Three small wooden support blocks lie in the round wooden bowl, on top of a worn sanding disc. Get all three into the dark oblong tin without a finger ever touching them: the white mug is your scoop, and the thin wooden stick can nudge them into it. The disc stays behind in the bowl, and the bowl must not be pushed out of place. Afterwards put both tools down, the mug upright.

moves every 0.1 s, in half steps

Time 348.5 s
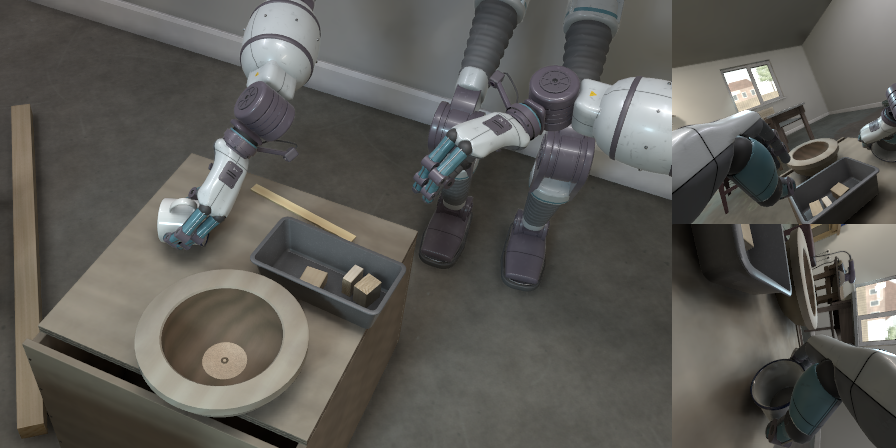C545 R442770517433574508489501401076t521509653i530605654m506607654e499698647 L549726497444579475554558560024t522464653i530420654m506420655e696684474

Rt502529497i500484499m500491499
Rt502528497i500483499
Rt501529497i499480498m500488499
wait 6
R502500500
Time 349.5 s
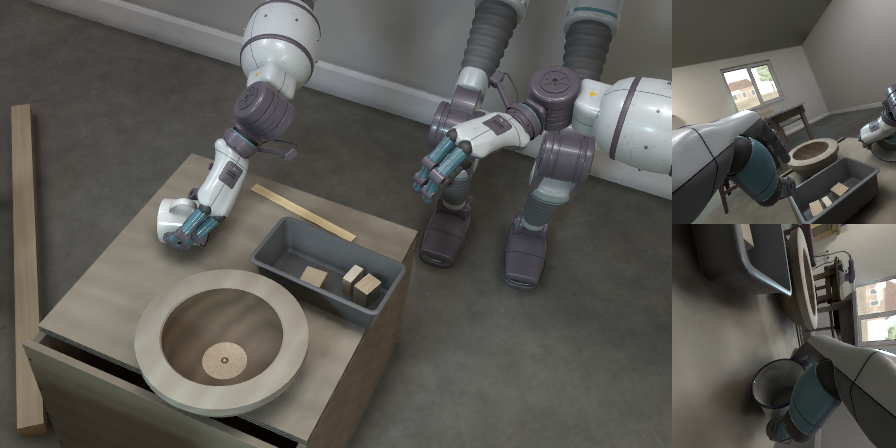C545 R442770517433574508489501401074t521511653i530605654m506606654e499698647 L549726497444579475554558560024t522464653i530420654m506420655e696684474

hold
hold
hold
R498492500498502498500
R498484500495504493500
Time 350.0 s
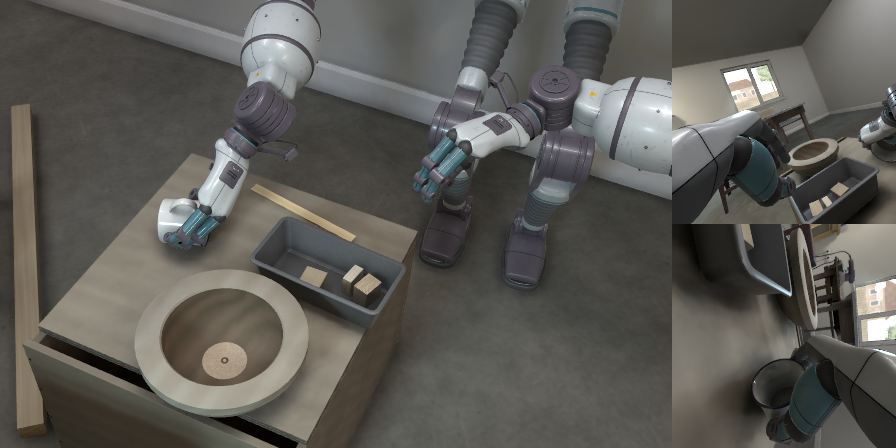C545 R443770517433574508489500401074t521511653i530605654m506606654e499698647 L548726497444579475554558560024t522464653i530420654m506420655e696684474

R498472498490508487500
R498468498485512482500
R496468499482516476500
R496472499482516472500
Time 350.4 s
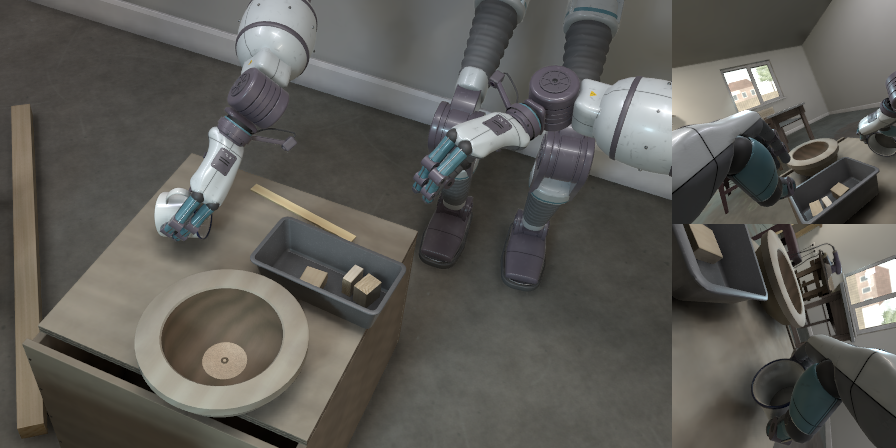C545 R442764516443582505481493402074t521511653i530604654m506606654e499697649 L549726497444579475554558560024t522464653i530420654m506420655e696684474

R494480499480518473500
R496488501480518473500
R496492501480518473500
R494490499480518473500
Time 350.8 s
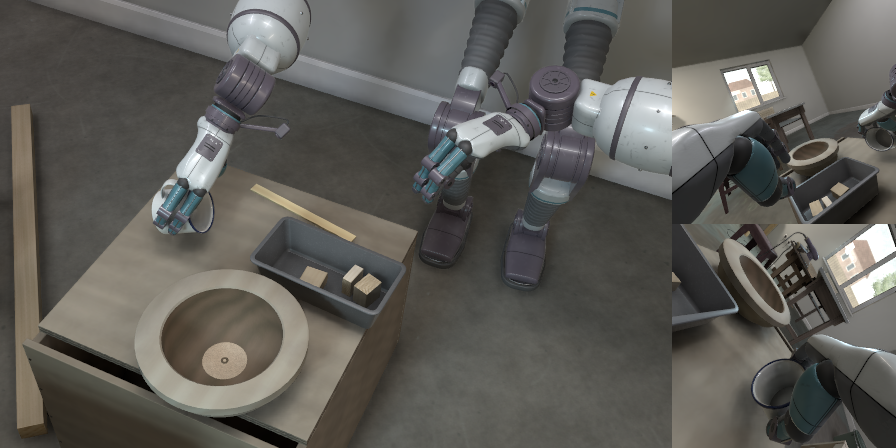C545 R442762516460592499467484407074t521511653i530604654m506606654e500696651 L549726497444579475554558560024t522464653i530420654m506420655e696684474

R494490499480518471500
R496492501480518473500
R494492501480518473500
R496494503480518473500
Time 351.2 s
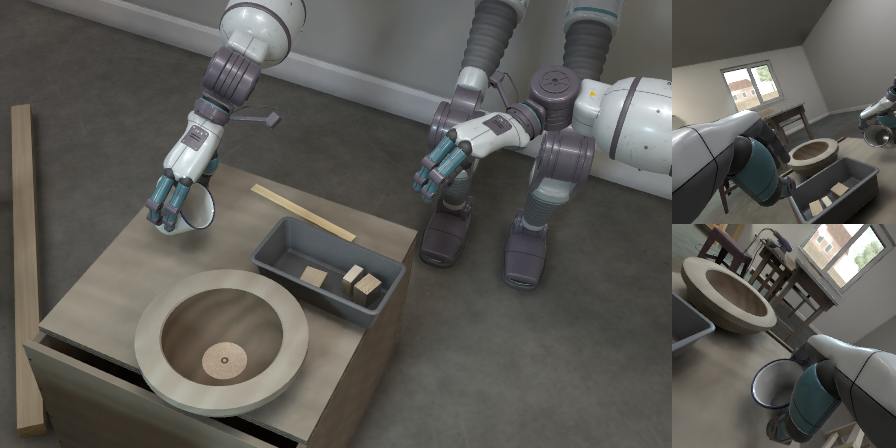C545 R442761515478597489452479415074t521511653i530604654m506606654e502697652 L549726497444579475554558560024t522464653i530420654m506420655e696684474

R492494501480518473500
R494500503480518473500
R496504501480518473500
R496506503480520473500
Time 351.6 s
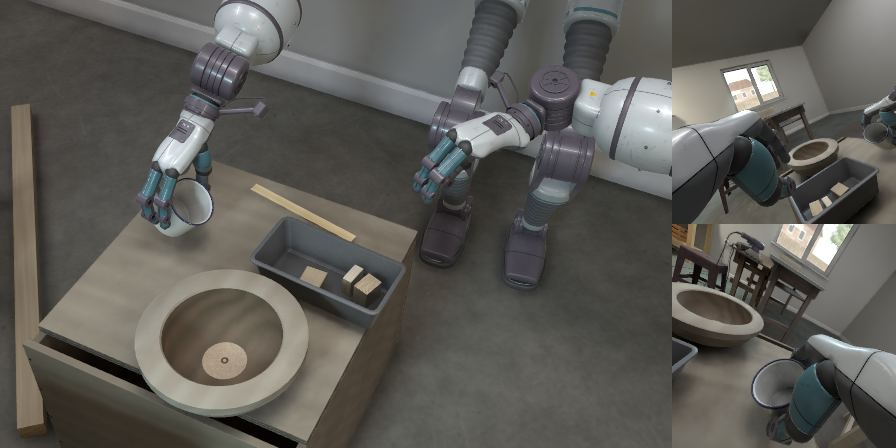C545 R442760515495597477438479424074t521511653i530604654m506606654e504697653 L549726497444579475554558560024t522464653i530420654m506420655e696684474

R496508501480520473500
R496508501480518473500
R494508503480518473500
R494508503480518473500
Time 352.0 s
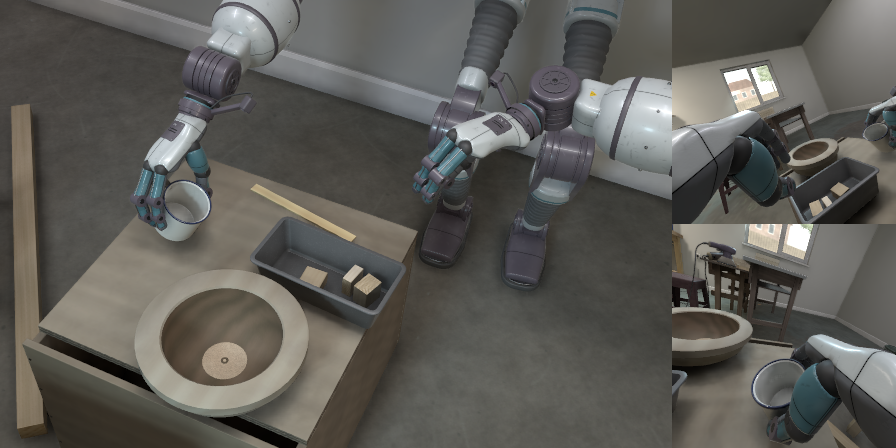C545 R441762515508593465427481435074t521511653i530604654m506606654e507699653 L549726497444579475554558560024t522464653i530420654m506420655e696684474

R496510503480518471500
R496512501480518473500
R496514503482518472500
R498518502482518472500
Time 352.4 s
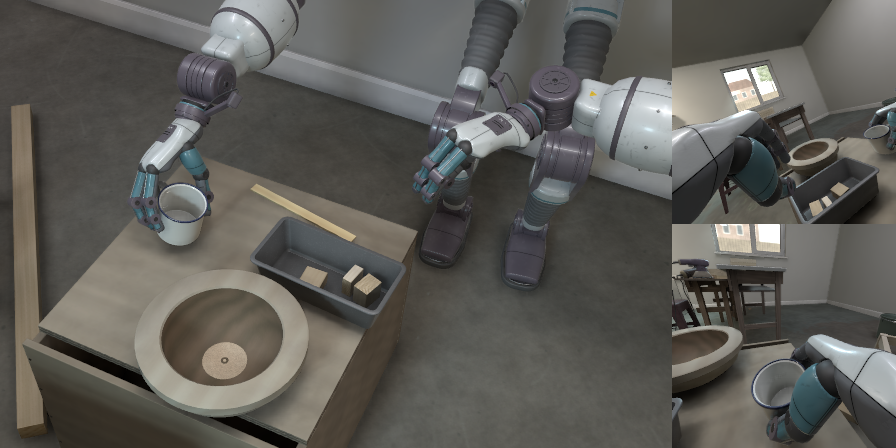C545 R441764515521583448415490448074t521511653i530604654m506606654e509700653 L548726497444579475554558560024t522464653i530420654m506420655e696684474

R496522503482516474500
R498526502483514478500
R498522500487512484500
R500518500492508489500
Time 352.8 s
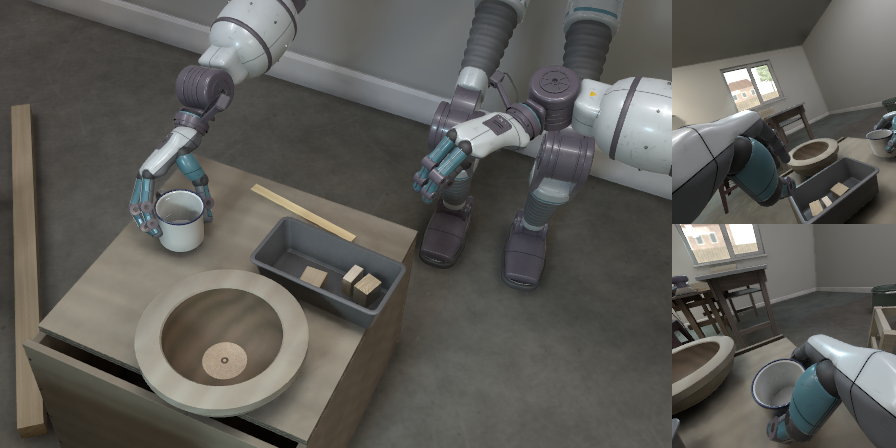C545 R441768515528572437409498458074t521511653i529604654m506606654e510700653 L548726497444579475554558560024t522464653i530420654m506420655e696684474

R500510500
R500504502
hold
hold
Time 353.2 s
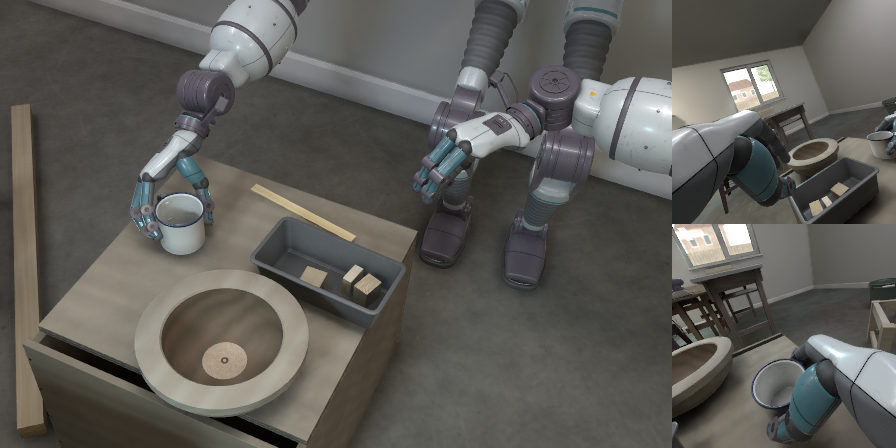C545 R441769514528571435409499459074t521511653i529604654m506606654e510700653 L548726497444579475554558560024t522464653i530420654m506420655e696684474

hold
R500500500
R500504500500500498500
R500506500
R500508500
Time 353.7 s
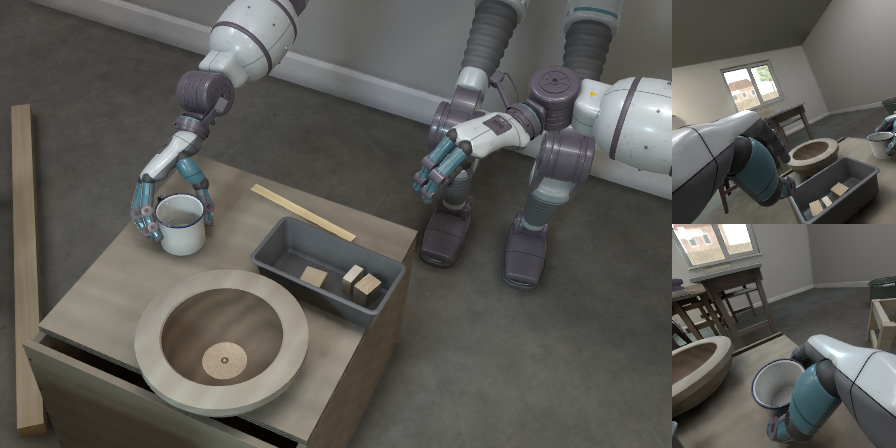C545 R441770514529571435409500459074t521511653i529604654m506606654e509700653 L549726497444579475554558560024t522464653i530420654m506420655e696684474

R502506500
R502508500
R500508500
R500500500
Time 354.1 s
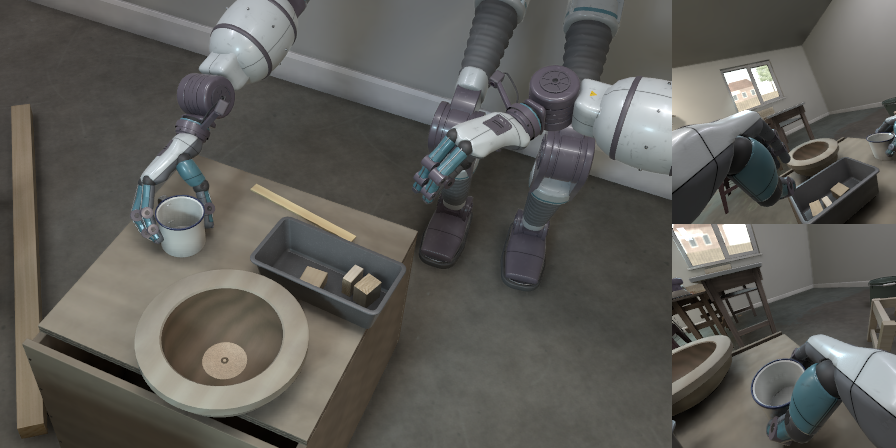C545 R441771514529570435409500459074t521511653i530604654m506606654e509700652 L549726497444579474554558560024t522464653i530420654m506420655e696684474

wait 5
Rt502525498i500484499m501491499
Rt501510500i500493500m500496500
Rt500499500i499500500m499500500
Ri500501500m500501500
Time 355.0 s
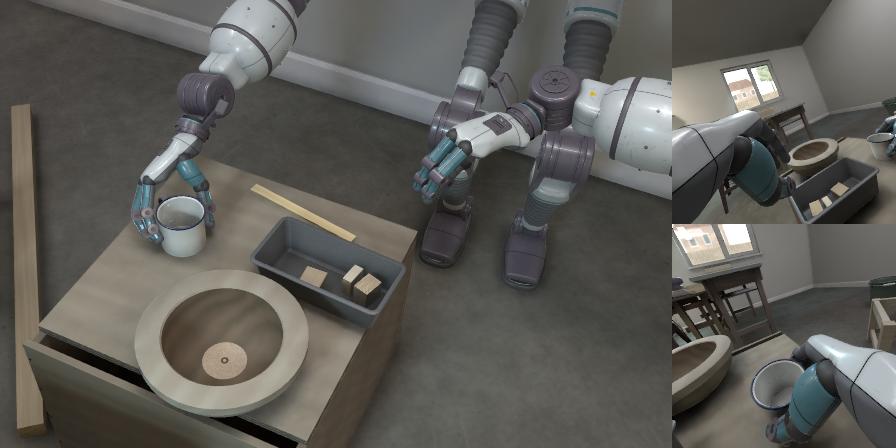C545 R441771514529571435409500459076t522509653i530605654m505606655e509700652 L549726497444579475554558560024t522464653i530420654m506420655e696684474

Ri500501500m500501500
Rt500501500i500501500m500501500
Rt500499500i500502500m500503500
Rt500494500i500506500m500507500
Rt500490500i500509500m500509500
Rt500490500i500510500m500510500
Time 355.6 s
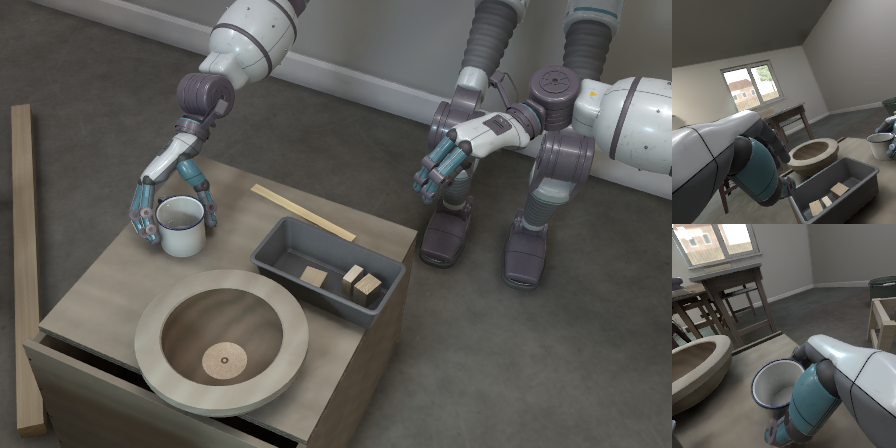C545 R441771514529571435409500459090t521503653i530612655m505614655e509700652 L549726497444579475554558560024t522464653i530420654m506420655e696684474

Rt500491500i500510500m500510500
Rt500492500i500508500m500508500
Rt500495500i500505500
Rm500501500
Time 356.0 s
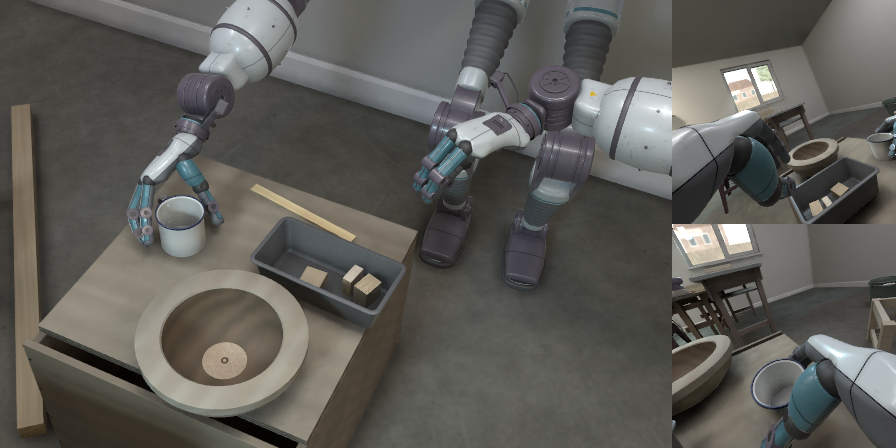C545 R441771514529571435409500459112t521492653i530624655m505624655e509700652 L549726497444579475554558560024t522464653i530420654m506420655e696684474

hold
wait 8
R499494504
R497488508
R492472517
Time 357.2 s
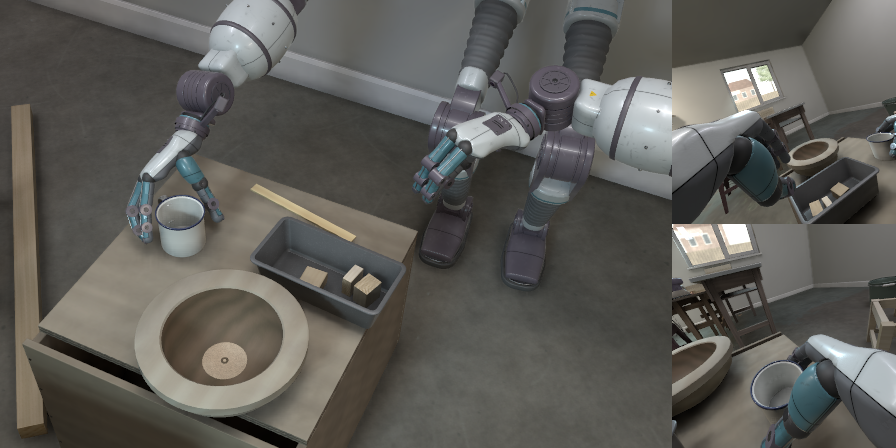C545 R441769515529571435409500459113t521491653i530624655m505624655e509699653 L548726497444579475554558560024t522464653i530420654m506420655e696684474

R487458524
R482438531
R485424535
R485410535
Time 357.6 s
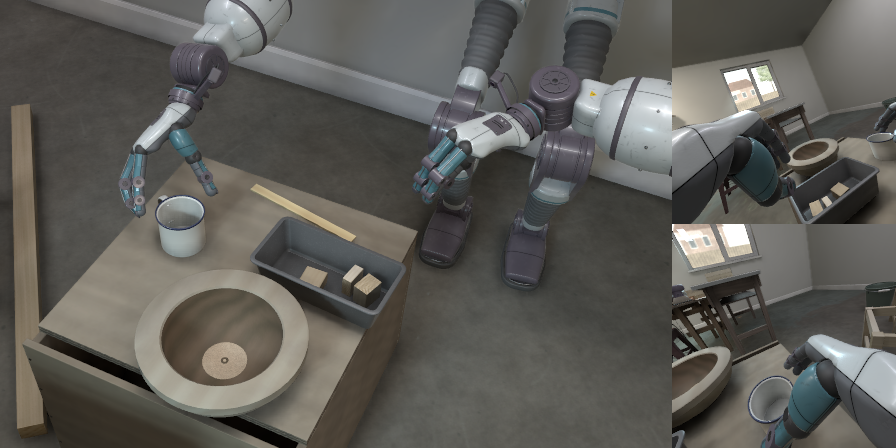C545 R438759521529571435409500459113t521491653i530624655m505624655e508694660 L548726497444579475554558560024t522464653i530420654m506420655e696684475

R485400533
R486400528
R488406526
R491428520
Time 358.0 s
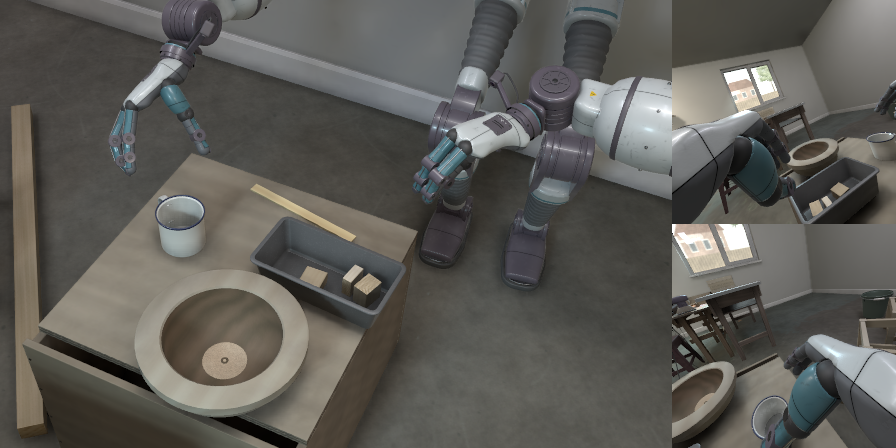C545 R435737528529571435409500459113t521491653i530624655m505624655e506686668 L549726497444579475554558560024t522464653i530420654m506420655e696684475

R494450513
R497476505
hold
R500500500
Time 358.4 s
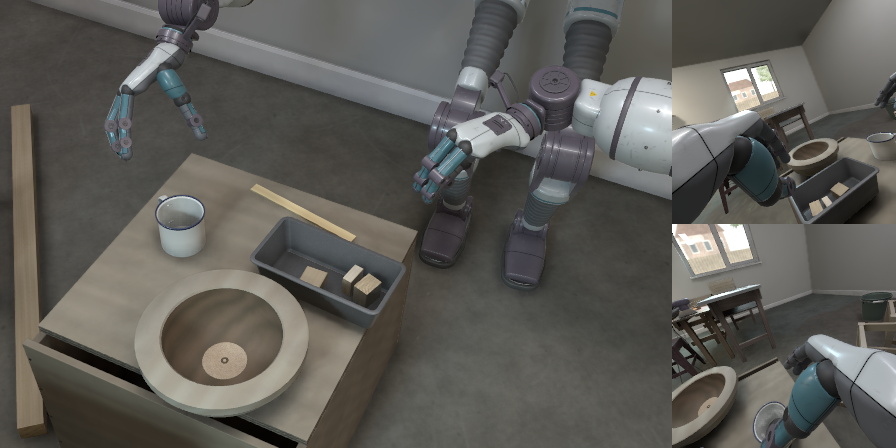C545 R434732529529571435409500459113t521491653i530624655m505624655e505682671 L549726497444579475554558560024t522464653i530420654m506420655e696684475

hold
hold
hold
hold
